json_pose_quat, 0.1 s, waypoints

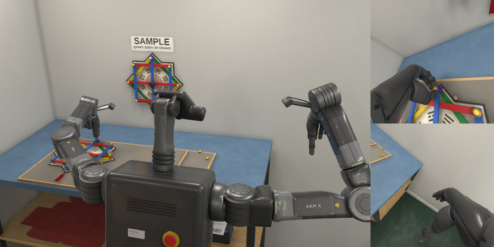R 365 -412 277, 0 0 -100, 100 0 0, 96, tips 15 -12 123, 21 106 124, 4 106 125, -13 107 122, -28 104 102. L 693 566 60, 0 0 -100, -87 -49 0, 6, tips 15 -35 124, 24 -58 125, 6 -55 125, -10 -42 59, -22 -40 54. Base. Camera -858 -352 853, 88 26 -39, 28 -96 -3
{"right": {"position": [0.365, -0.412, 0.277], "rotation": [0.001, -0.707, -0.707, 0.000], "gripper": 0.096, "thumb": [0.015, -0.012, 0.123], "index": [0.021, 0.106, 0.124], "middle": [0.004, 0.106, 0.125], "ring": [-0.013, 0.107, 0.122], "little": [-0.028, 0.104, 0.102]}, "left": {"position": [0.693, 0.566, 0.060], "rotation": [0.000, -0.864, 0.503, 0.000], "gripper": 0.006, "thumb": [0.015, -0.035, 0.124], "index": [0.024, -0.058, 0.125], "middle": [0.006, -0.055, 0.125], "ring": [-0.010, -0.042, 0.059], "little": [-0.022, -0.040, 0.054]}, "base": [0.000, 0.000, 0.000]}

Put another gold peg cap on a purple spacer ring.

{"right": {"position": [0.366, -0.412, 0.277]}, "left": {"position": [0.692, 0.567, 0.054], "rotation": [-0.002, -0.864, 0.503, -0.001], "gripper": 0.000, "thumb": [0.015, -0.040, 0.122], "index": [0.023, -0.053, 0.124], "middle": [0.006, -0.054, 0.124], "little": [-0.021, -0.039, 0.055]}}
